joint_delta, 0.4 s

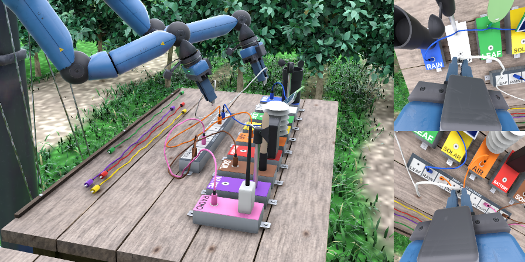R joints -33 24 89 -4 -85 -10, 581 95 152, 42 19 -89, 65 -75 14, 12. L joints 22 36 68 11 -82 -44, 695 418 151, 42 -4 -90, -35 -93 -13, 12. Torso joints 736. Base. Camera 971 -1377 582, -27 90 -34, 96 29 1

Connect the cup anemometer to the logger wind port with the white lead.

R507464425548682575488 L522478400600670524488 B500500500
